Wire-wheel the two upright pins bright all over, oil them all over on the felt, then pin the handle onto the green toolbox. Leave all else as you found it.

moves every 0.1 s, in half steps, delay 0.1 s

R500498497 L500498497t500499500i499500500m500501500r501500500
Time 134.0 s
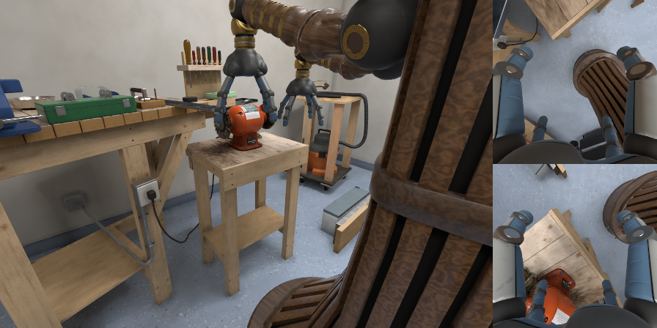C522 R562550516500600500431500428195t500390679i609500679m500609679r391500679e599490419 L500528434500600500569500572195t500610679i610500679m500390679r390500679e549483346

R506484500t500506500i494500500m500494500r506500500 L492486491t500494500i494500500m500506500r506500500
R514462502t500512500i489500500m500489500r511500500 L480468483t500488500i488500500m500512500r512500500e498500509
R519442506500504500500t500511500i489500500m500489500r511500500 L465446473t500489500i488500500m500512500r512500500e519488527
R524430512500510503500t500509500i489500500m500489500r511500500 L453430465502500501500t500491500i489500500m500511500r511500500e539476549
R520442517499520507500t500506500i489500500m500489500r511500500 L451432469503496503500t500494500i489500500m500511500r511500500e542474552
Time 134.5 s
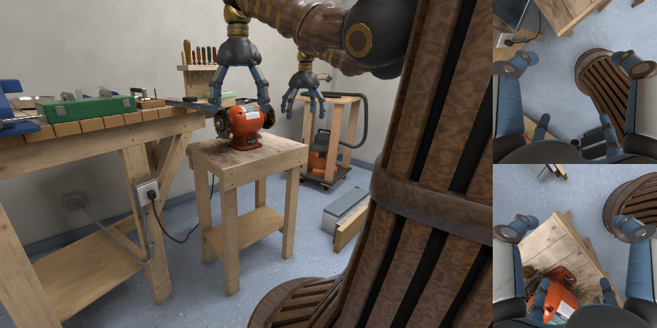C522 R566539518499600500428499431174t500403679i597500679m500597679r403500679e598490420 L492517429500600501570500572173t500597679i596500679m500404679r404500679e554481352

R510472519498530509500t500505500i489500500m500489500r511500500 L454450477506494505500t500495500i489500500m500511500r511500500e532478543
R503494521497538510500t500505500i489500500m500489500r511500500 L459468483508492506500t500495500i489500500m500511500r511500500e529478530
R499500523495542512500t500507500i489500500m500489500r511500500 L462478486509492508500t500493500i489500500m500511500r511500500e533478526
R499498523495542512500t500508500i489500500m500489500r511500500 L465482489511492509500t500492500i489500500m500511500r511500500e536476525
R500498521494540510500t500508500i489500500m500489500r511500500 L467484490511492509500t500491500i488500500m500511500r512500500e535474527
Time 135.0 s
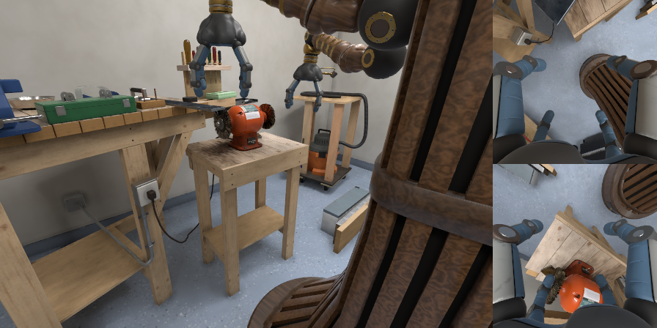C522 R567536524490599499410490457151t500412679i582500679m500582679r418500679e596490425 L482508426495600508565497576150t500588679i581500679m500419679r419500679e561475360

R500498521492540512500t500508500i489500500m500489500r511500500 L467484490511492509500t500491500i488500500m500512500r512500500e532472530
R499500523492540512500t500509500i489500500m500489500r511500500 L465486489512490508500t500491500i488500500m500512500r512500500e531470532
R500500521492540512500t500509500i488500500m500488500r512500500 L465486491512490508500t500491500i488500500m500512500r512500500e522478524
R500498521491540511500t500509500i488500500m500488500r512500500 L465486491511492509500t500491500i488500500m500512500r512500500e507492511
R500500521490540512500t500509500i488500500m500488500r512500500 L467486490512492508500t500491500i488500500m500512500r512500500
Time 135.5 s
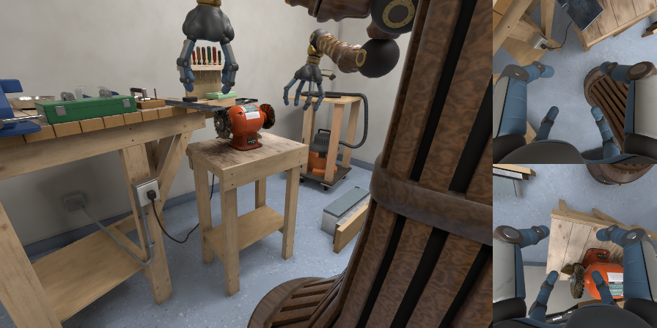C522 R567536531477597497403477500118t500426679i564500679m500564679r436500679e595489432 L471503424486597519558492581116t500573679i562500679m500437679r438500679e569468368

R499500523490540512500t500511500i487500500m500487500r513500500 L465486489513492506500t500489500i488500500m500512500r512500500
R500498521488540511500t500512500i487500500m500487500r513500500 L465488489512492508500t500488500i487500500m500513500r513500500
R500498521487540510500t500512500i487500500m500487500r513500500 L465490489512492508500t500488500i487500500m500513500r513500500
R500500521485538511500t500513500i487500500m500487500r513500500 L467490490513492506500t500487500i487500500m500513500r513500500
R499500523485538511500t500513500i487500500m500487500r513500500 L467490490513492506500t500487500i487500500m500513500r513500500
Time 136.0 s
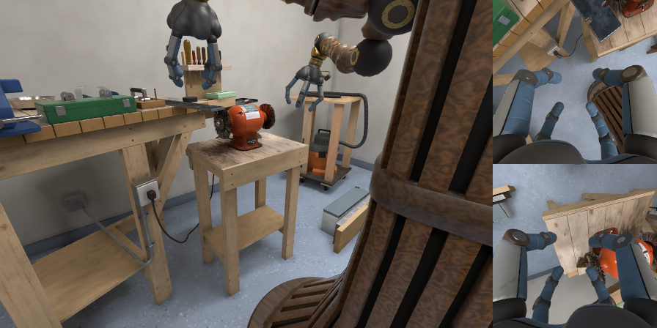C522 R566536537466594496412470537086t500442679i547500679m500547679r453500679e594489437 L462501423480594528553486584084t500557679i546500679m500454679r454500679e568468369

R500500521484538510500t500513499i487500499m500487499r513500499 L465490491513492506500t500487500i487500500m500513500r513500500
R500498521484538510500t500513499i487500499m500487499r514500499 L467490490513492506500t500487500i487500500m500513500r513500500
R500498521482538511500t500513500i487500500m500487500r513500500 L465492489513492506500t500487499i487500499m500513499r513500499
R499500523481536510500t500512500i488500500m500488500r512500500 L465492489515492505500t500487499i487500499m500514499r513500499
R499500523481536510500t500511500i489500500m500489500r507500500 L465492489515492505500t500487499i494500499m500506499r506500499
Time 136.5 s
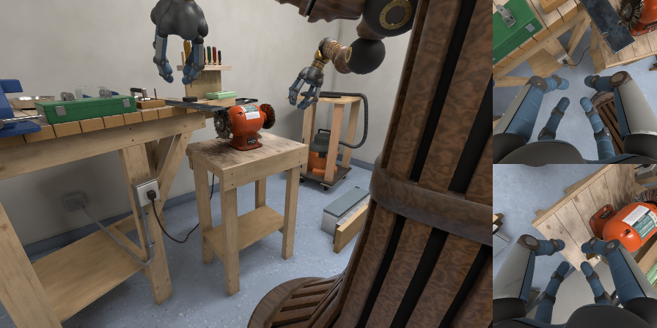C522 R566537544455589495435472571047t500462679i529500679m500529679r472500679e592487444 L452498421473588538547478585045t500537679i527500679m500472679r473500679e567469370

R500500521481536510500t500512500i494500500m500494500r506500500 L465494491513492506500t500489500i495500500m500505500r505500500
R500498521478536510500t500512500i496500500m500496500r504500500 L467496490513492506500t500489500i497500500m500503500r503500500e488510492
R500500521477536509500t500503498i493500497m500493497r507500497 L467494490515492505500t500498498i492500497m500508497r507500497e483514486
R500500521477534509500t500512493i479500488m500479488r522500488 L465494489515494505500t500488493i477500488m500523488r523500488e484510494
R499500520477534509500t500503500i500500499m500500499r501500500 L465496489515494505500t500498500i500500501m500500501r500500501
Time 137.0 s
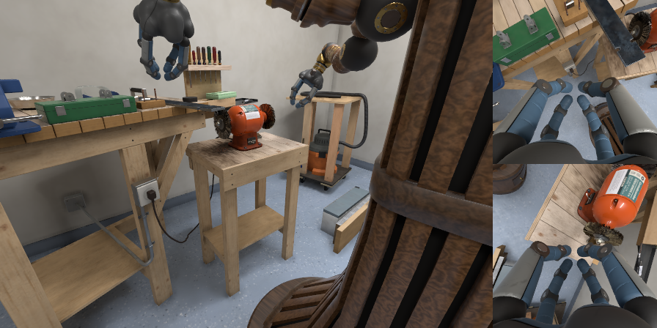C522 R565537551445583493467485593022t500476678i518500678m500518678r481500678e590485452 L442496420466582547542469585021t500523677i518500678m500482678r482500677e563471369

R499498523477534509500t500509497i491500495m500491495r509500495 L467498490515494505500t500492497i491500495m500509495r509500495
R500500521475534511500t500514493i481501487m500481487r519501487 L467498490515492505500t500486493i481499486m500520486r519499486
R500500521474532509500t500498502i507500503m500506503r493500503 L467498490513492503500t500502503i507499503m500494503r493499503
R500500521472532508500t500499501i500501500m500499500r501501500 L467498490513494503500t500500501i497499499m500504498r503499499
R499498523472532508500t500495503i506501503m500505503r495501503 L465500491515494505500t500506503i506499503m500495503r495499503
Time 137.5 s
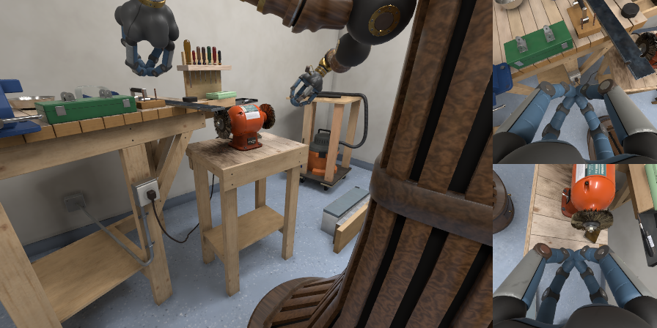C522 R565538558435576492498509600008t500484676i512499674m500512675r488499675e589482460 L432495418460574555538459583008t500516676i512501675m500488675r488501675e560472371

R499498520472530508500t500497502i507501503m500506503r493501503 L464500490516494503500t500503502i507499503m500493503r493500503
R500500521471530509500i507501504 L465500489516494503500i508499504r492499504
R499500523471528509500 L465500489515494505500
R500498521469528508500 L467502490515494505500
R500498521469528508500 L467502490516494503500
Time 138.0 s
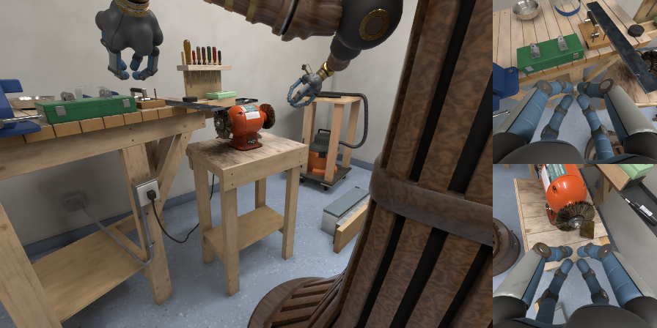C522 R564538566426566491526541587019t500480678i520500679m500519678r481500678e588476472 L421495416454563563535448578019t500520679i519500679m500481679r481500679e554475371

R500500518474524506500 L471502491514496502500
R500498513480518504500 L478502492510496503500
R499498504487510502500 L487502494506498502500
hold
hold
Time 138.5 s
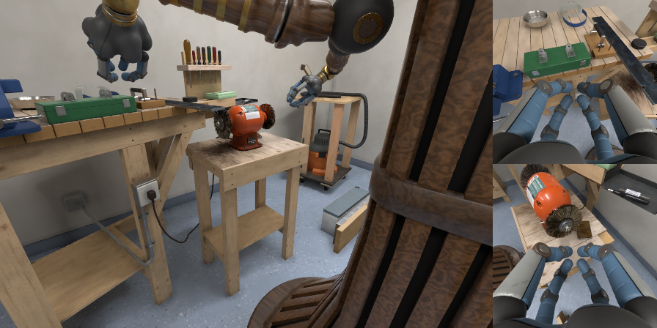C522 R564538569422561491536556574019t500480679i520500679m500519678r480500678e588472478 L415496416452557566533442574019t500520679i519500679m500480679r481500679e552476371

hold
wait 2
R501496496 L500498494
hold
R500496494
hold
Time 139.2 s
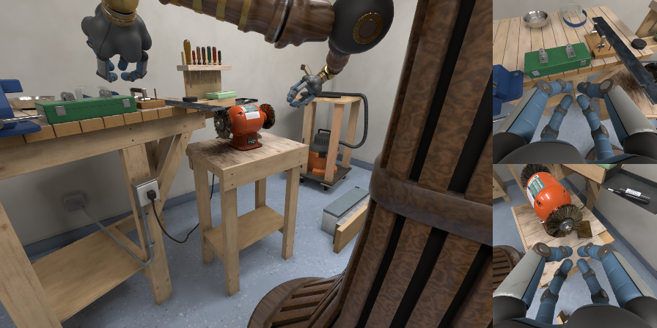C522 R564538569422562491536556575019t500480679i520500679m500519678r480500678e588473478 L416496415452557566534442574019t500520679i519500679m500480679r481500679e551476371

R500496497
B500499499
B498491491
B496479480
B494468470
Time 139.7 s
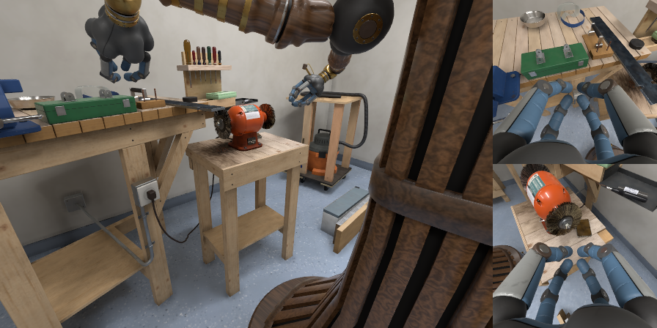C522 R569537570422562493538556574019t500480679i520500679m500519678r480500678e591473478 L418496419453557567535442574019t500520679i519500679m500480679r481500679e553476372

B493464467
B494468470
B496479480
hold
hold
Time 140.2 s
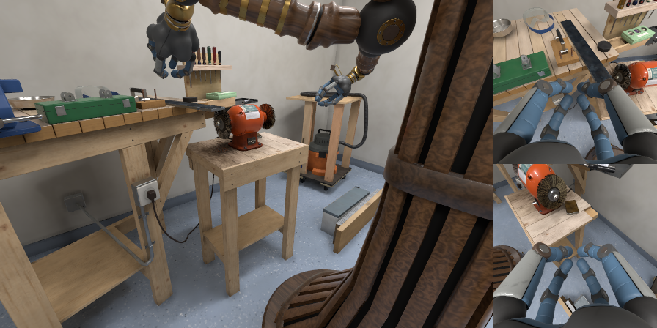C522 R606539579421561500544557570019t500480679i520500679m500519678r480500678e617473484 L441495445459557571542443570019t500520679i519500679m500480679r481500679e568476383

hold
hold
hold
hold
hold
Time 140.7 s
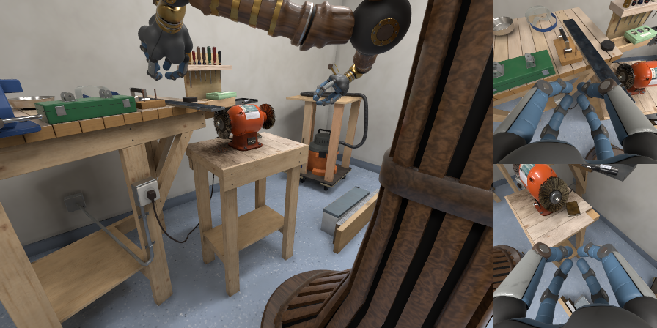C522 R602537578421562501544556570019t500480679i520500679m500519678r480500678e616473484 L437496442460557572542442570019t500520679i519500679m500480679r481500679e567476382

hold
hold
hold
R500498497 L500502497
R503510500e504508508 L503510500e502512501
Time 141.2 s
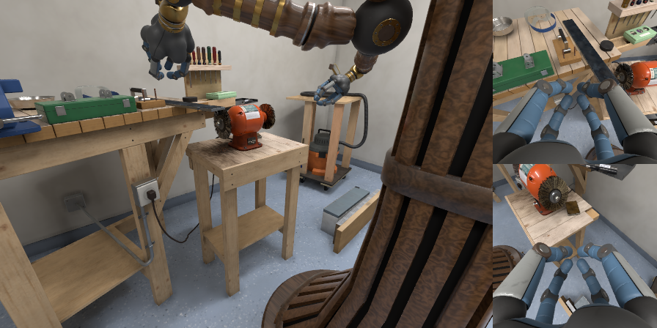C522 R603538578421562500544556570019t500480679i520500679m500519678r480500678e617473484 L437496442460557571542442570019t500520679i519500679m500480679r481500679e567476382

R503528500e502526504 L504526498e500530500
R501542496e502538504 L501542498e500540500
R498546496e502538504 L500548497e500540500
R498544496e502536504 L498546496e500540500
R500538497e502536504 L498542496e500540500
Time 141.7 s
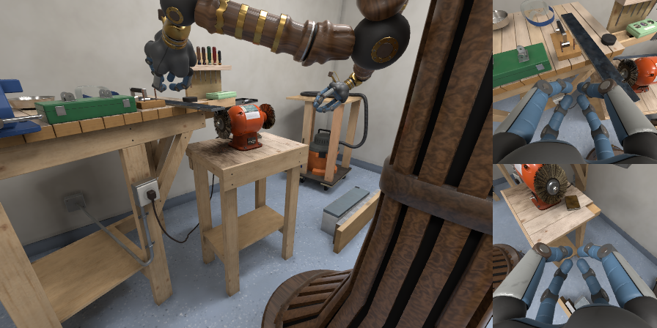C522 R603548578421562500544556570019t500480679i520500679m500519678r480500678e617480484 L438506443460557571542442570019t500520679i519500679m500480679r481500679e568483382

R500532497e502538504 L500536494e497540500
R500520497e499536502 L501522496e496540502
hold
hold
hold
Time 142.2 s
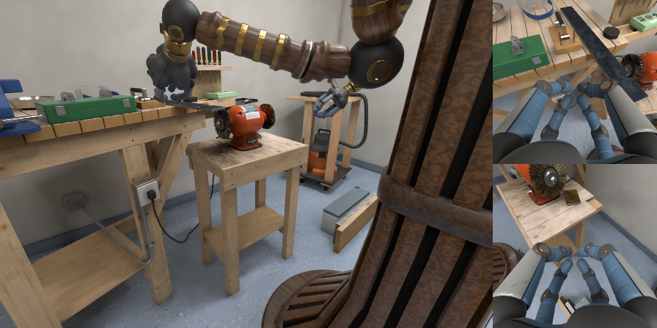C522 R603554578421562500544556570019t500480679i520500679m500519678r480500678e617490484 L438512443460557571542442570019t500520679i519500679m500480679r481500679e568493382

hold
hold
R492496504500502500500t500495500i505500500m500506500r495500500 L482486500487512510500
R484494510500504497500t500489500i511500500m500511500r489500500 L463470503475522520500
R481492510t500485500i516500500m500516500r485500500 L459470502475524520500e412540465
R482492506500502497500t500483500i518500500m500518500r482500500 L465476501479522516500e415532470
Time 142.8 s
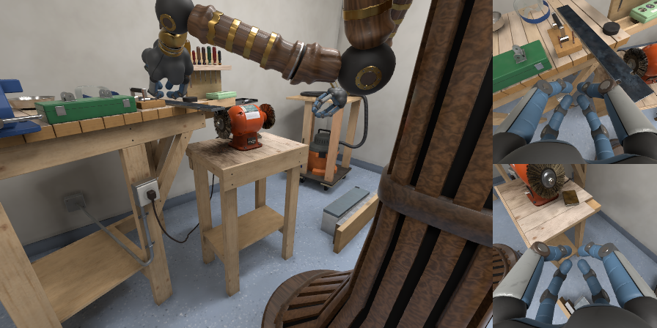C522 R601554580422563501546556569032t500473678i525500679m500525678r474500678e615489484 L433508444461562568555456571019t500520679i519500679m500480679r481500679e555499376

R486494507500504497500t500482500i519500500m500519501r481500501 L471478504480522514500e411530456
R488496508t500482500i519500500m500520501r480500501 L475476505479522516500
R486496507498502499500t500482500i520500500m500520500r480500500 L473476504479522516500
R485496505500504497500t500483500i518500500m500518500r482500500 L475480505483522514500
R485494505 L476484506484520513500
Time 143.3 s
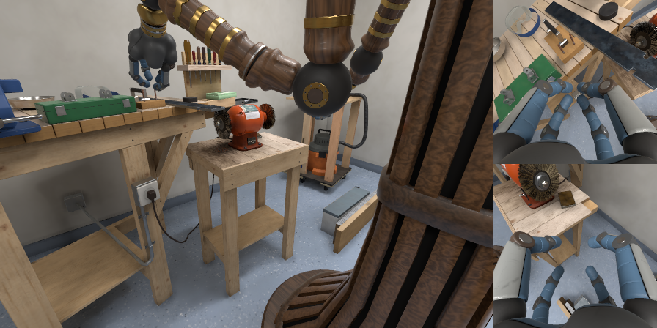C522 R598553582423564502548556568082t500449679i550500679m500550679r449500679e614489485 L426503445465570562572478566019t500520679i519500679m500480679r481500679e533505364

R486496504500502500500 L480484504485520511500
R486496504498502499500 L483486504485520511500e377490422
R489496504500504497500 L482488506487520510500e378480428
R489496504 L480486504485520508500e386472445
R486496504501502498500 L482484506487522510500e398468463
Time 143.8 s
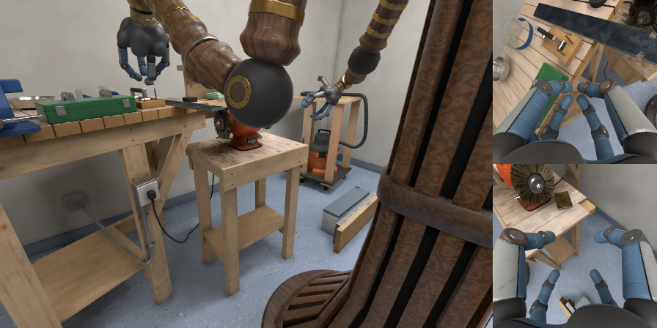C522 R594553584425566504552555566105t500437679i562500679m500562679r438500679e612489484 L420500447468576556585497553019t500520679i519500679m500480679r481500679e502505344

R485496505500502497500 L481484510482526511500
R481496507498504499500 L479484516478532513500
R477496509500504497500 L475482520477536515500
R477498509500504497500 L475482520477536515500
R475498508500506497500 L475482523474542515500e389426508
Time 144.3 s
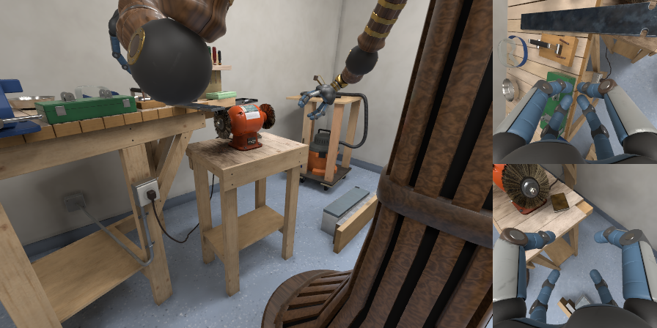C522 R589552587426567506554554564105t500437679i562500679m500562679r438500679e609489484 L414496451473583549595516527019t500520679i519500679m500480679r481500679e471493337

R469498508500506497500 L477484530470550514500e382412518
R464498511500506497500 L477484536467556514500e391408533
R460500513498506496500 L478488547467564514500e399402551
R456502512500506494500 L482492558464572511500e406394567
R451504511500508494500 L488498566464578509500e420392587
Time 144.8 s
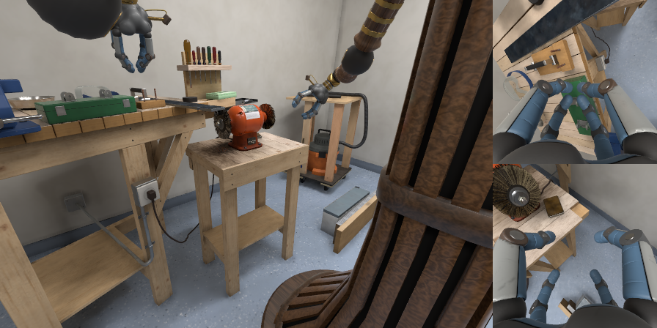C522 R579553590429570509560553560105t500437679i562500679m500562679r438500679e605489484 L408492461481592534591529471019t500520679i519500679m500480679r481500679e441469344

R447504510498510496500 L495504574464584506500e439396606
R446506511500510497500 L501510579466586503500e460406621
R444508510501508496500 L508516586470586498500e481414633
R444508507500508494500 L512518581475578495500e500428629
R441508505500508494500 L514516564481560494500
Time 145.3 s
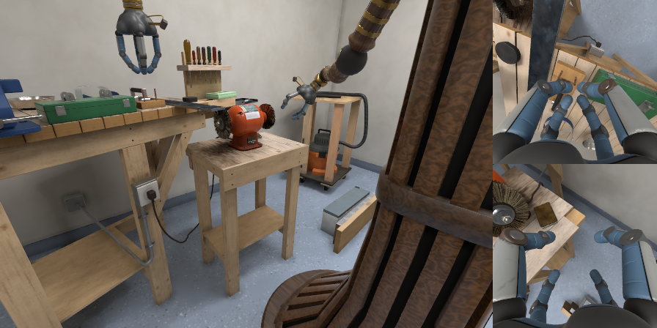C522 R564555594433573514567550555105t500437679i562500679m500562679r438500679e599489482 L407495482496599509538510408019t500520679i519500679m500480679r481500679e427441373

R436510504501508496500 L512512539490538497500
R435512502501510496500 L507504514497516500500
R432512500500510494500 L500500497502504501500
R430514499500510494500
R430518499501510496500
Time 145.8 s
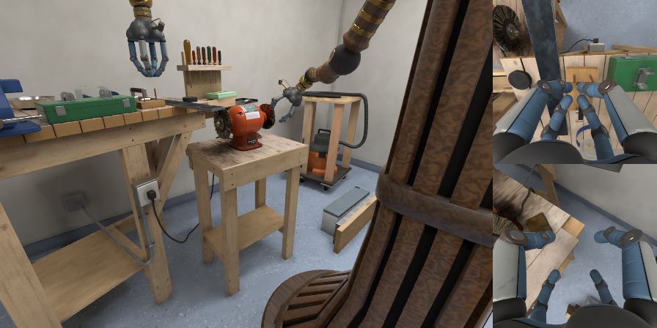C522 R546559596439577518574547548105t500437679i562500679m500562679r438500679e592488480 L409498492500600500507500400019t500520679i519500679m500480679r481500679e429434389

R428520499501508496500
R433518498500508497500 L503498500
R450514497500506497500
R470508495500504497500
R487500497
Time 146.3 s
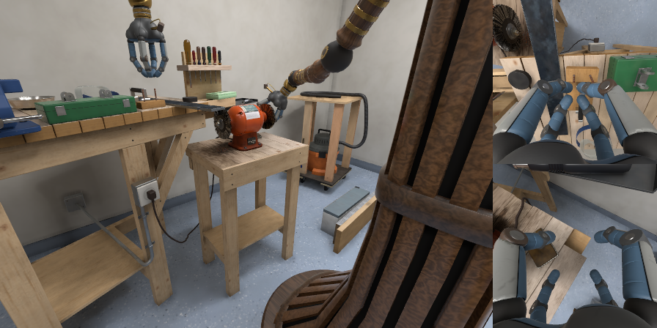C522 R528565597443579522579545542105t500437679i562500679m500562679r438500679e585486480 L409498492500600500507500400019t500520679i519500679m500480679r481500679e429434389

hold
hold
L501498498
hold
hold
R504498501 L503498500
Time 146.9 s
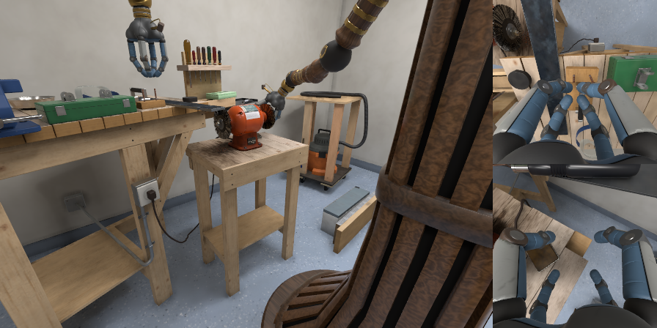C522 R526565596444580523580544541105t500437679i562500679m500562679r438500679e584486480 L409498492500600500507500400019t500520679i519500679m500480679r481500679e429434389

R507498501 L504498501
hold
hold
hold
R493500496
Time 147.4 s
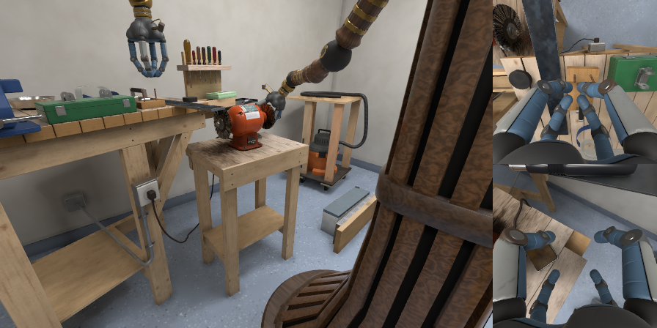C522 R527565597444580523579544542105t500437679i562500679m500562679r438500679e584486480 L409498493500600500507500400019t500520679i519500679m500480679r481500679e429434389

R484506494
R475510492
R468516491
R465516491
R468516491
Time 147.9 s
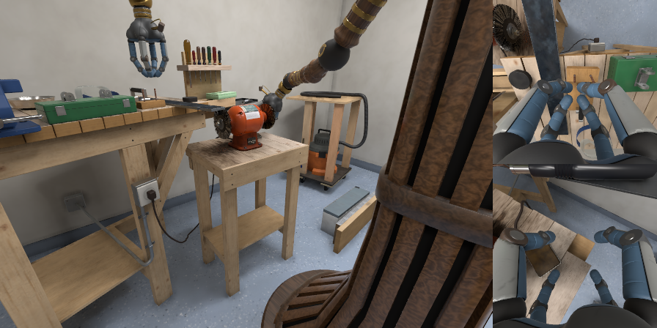C522 R520569596444580522579544542105t500437679i562500679m500562679r438500679e581484481 L409498493500600500507500400019t500520679i519500679m500480679r481500679e429434389

R475514492
R482512493
R491512495
R498512496
R501510496
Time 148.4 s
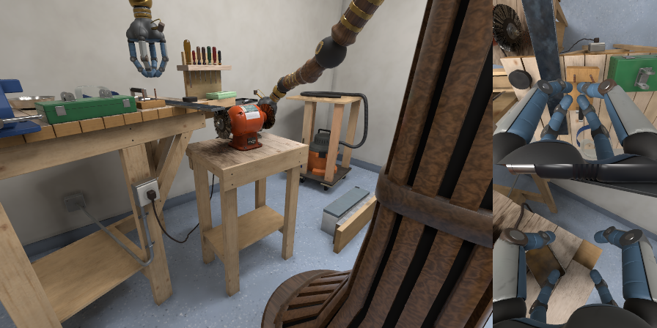C522 R515573595444580523579544542105t500437679i562500679m500562679r438500679e580482483 L409498493500600500507500400019t500520679i519500679m500480679r481500679e429434389

R501510496
R500506497
hold
R500502497
Rr497502501
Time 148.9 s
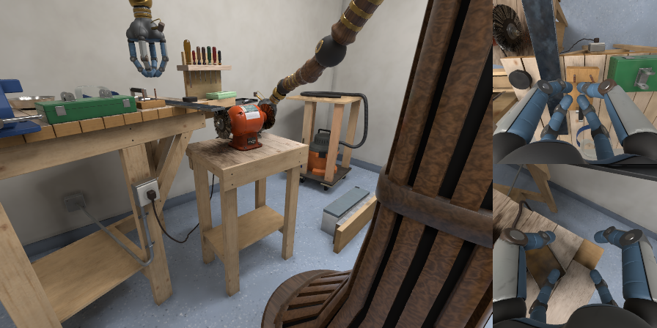C522 R515575594444580522580544541105t500437679i562500679m500562679r440499678e580481484 L409498492500600500507500400019t500520679i519500679m500480679r481500679e429434389

Rr496502501
hold
Rr495503502
R503500500
R506500500r494503502
R509502502r494504501
R515502505
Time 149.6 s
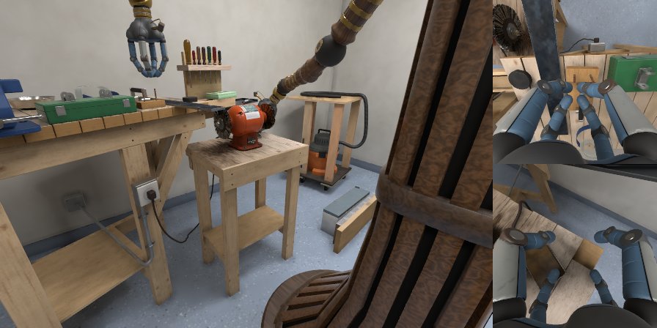C522 R515575595444580522579544541105t500437679i562500679m500562679r439497679e580481484 L409498492500600500507500400019t500520679i519500679m500480679r481500679e429434389

R522502508r494506501
R529502509r494507501
R532502509
R532502509r495507501
R531498510r500501500
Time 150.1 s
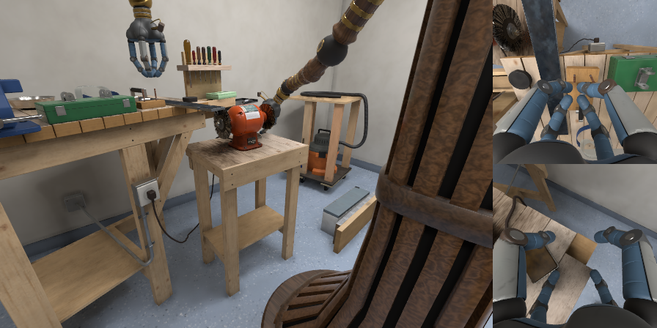C522 R521576598444580522579545541105t500437679i562500679m500562679r434503680e582481486 L409498493500600500507500400019t500520679i519500679m500480679r481500679e429434389

R531496510r503497499
R528496508r504496499
R528498508
R523498507
R516496503
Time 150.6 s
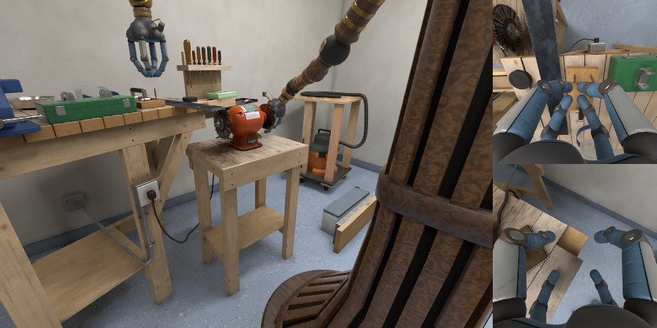C522 R529576601444580523579544542105t500437679i562500679m500562679r437500679e586480489 L409498493500600500507500400019t500520679i519500679m500480679r481500679e429434389

R510496501
hold
hold
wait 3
R501496496
hold
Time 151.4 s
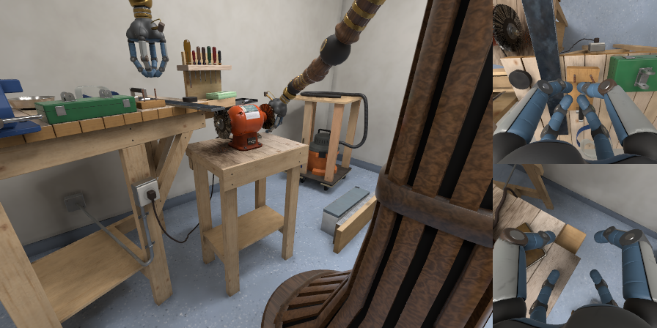C522 R530575602444580523579544542105t500437679i562500679m500562679r437500679e586480489 L409498493500600500507500400019t500520679i519500679m500480679r481500679e429434389

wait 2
L503496497
Re496504505 Le501498511
Re494514500 Le500504513
R500496497e496520499 Le500508513
Re496524499 Le500510513
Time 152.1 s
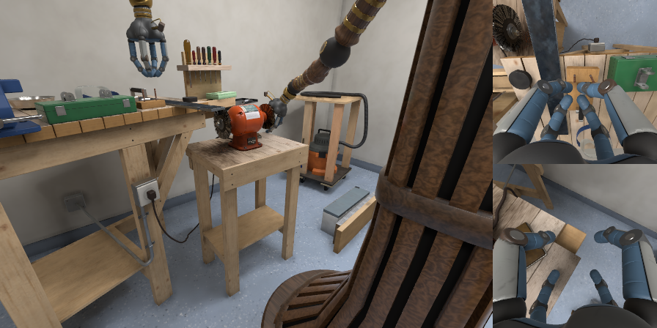C522 R531575601444580523580544541105t500437679i562500679m500562679r437500679e586484487 L409498493500600500507500400019t500520679i519500679m500480679r481500679e428435389

Re494528498 Le500514513
Re494532498 L501496498e500516513
Re495536496 Le500516513
Re495540496 Le498518514
Re494540498 Le498520514
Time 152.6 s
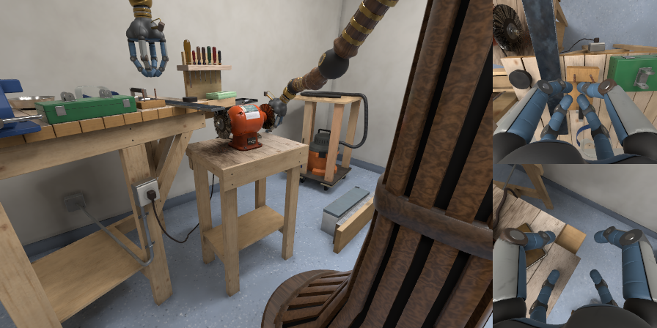C522 R530575601444580523580544541105t500437679i562500679m500562679r437500679e585493484 L409498493500600500507500400019t500520679i519500679m500480679r481500679e427439389

R501496498e493538499 Le498518514
Re494538500 Le498518514
Re495536503 Le501520514
Re495534503 Le501518514
Re495530503 Le501514514
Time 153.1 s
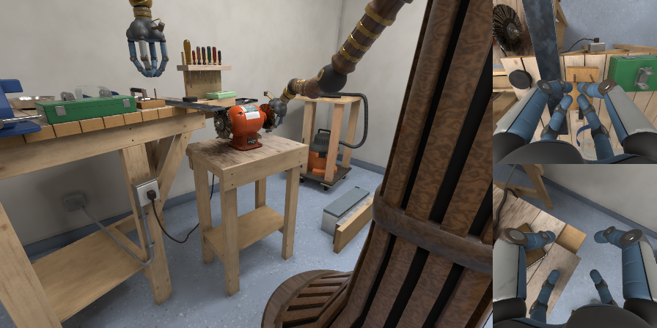C522 R530575601444580523580544541105t500437679i562500679m500562679r437500679e584506482 L409498493500600500507500400019t500520679i519500679m500480679r481500679e426445390

R501500498e495526506 Le501514514
Re495522506 Le502512513
Re495518506 Le502510513
Re495512506 L501500498e502508513
Le504506511
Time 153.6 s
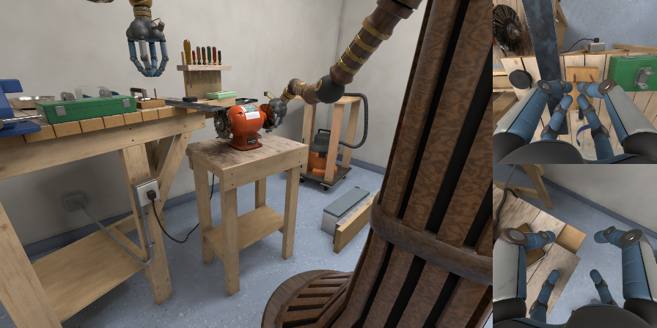C522 R530575601444580523580544541105t500437679i562500679m500562679r437500679e582516481 L409498493500600500507500400019t500520679i519500679m500480679r481500679e425450391

R501500498 L503500497
hold
hold
R501498498
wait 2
R508494499511484493500t500495500i506500500m500506500r495500500
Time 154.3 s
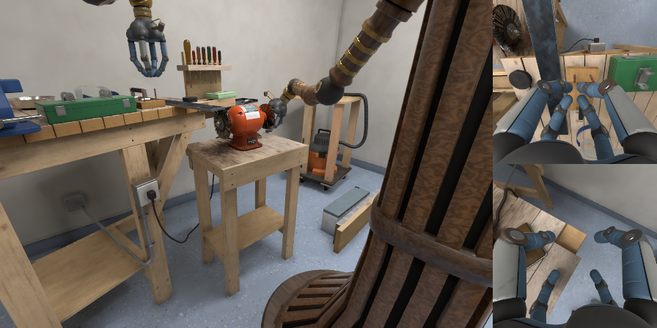C522 R530575601444580523579544542105t500437679i562500679m500562679r437500679e582516481 L409498493500600500507500400019t500520679i519500679m500480679r481500679e425450391

R516488500523464483500t500489500i511500500m500511500r490500500
R523486504532444472500t500484500i516500500m500516500r484500500
R527484505537426466500t500483500i518500500m500518500r482500500
R526484504537418466500t500488500
R524486502536416467500
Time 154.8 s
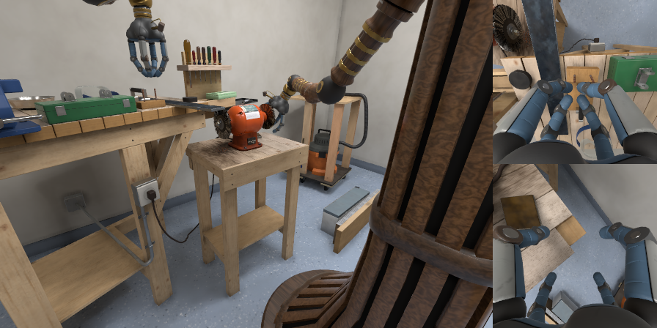C522 R535573602451585520560516579136t500422679i577500679m500577679r423500679e585515484 L409498492500600500507500400019t500520679i519500679m500480679r481500679e425450391

R521490503533416468500
R520494501531414466500
R517496501529412469500
R516498500525410471500
R513500500522410471500
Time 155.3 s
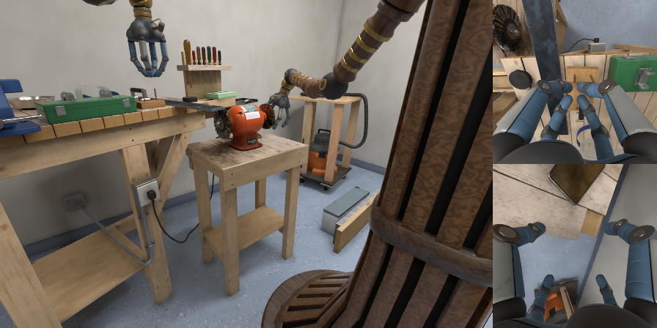C522 R541571603466593513480479596149t500416679i584500679m500584679r416500679e590512492 L409498493500600500507500400019t500520679i519500679m500480679r481500679e425451391

R510504498518410473500
R505504497516408475500
R504508495514406475500
R503512497509406477500
R498514496505406478500
